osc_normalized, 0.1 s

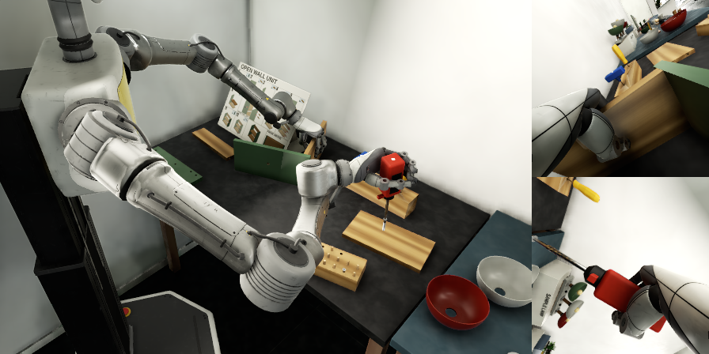R 741 -274 1135, 71 -71 -3, 70 69 19, 0, tips 17 38 130, 25 60 133, 5 43 125, -12 54 127. L 744 309 826, 17 -11 -98, -80 57 -20, 10, tips 16 -32 133, 26 -57 136, 5 -58 135, -12 -59 132. Base. Camera 204 -923 1736, 21 76 -61, 96 -27 0

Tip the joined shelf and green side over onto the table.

[0.000, 0.000, 0.000, 0.000, 0.000, 0.000, 1.00, 0.000, 0.000, 0.000, 0.000, 0.000, 0.000, 0.000, 0.000, 0.000, 0.000, 0.000, 0.000, 0.000, 0.000, 0.000, 0.000, 0.000, 0.000, 1.00, 0.000, 0.000, 0.000, 0.000, 0.000, 0.000, 0.000, 0.000, 0.000, 0.000, 0.000, 0.000, 0.000, 0.000, 0.000]
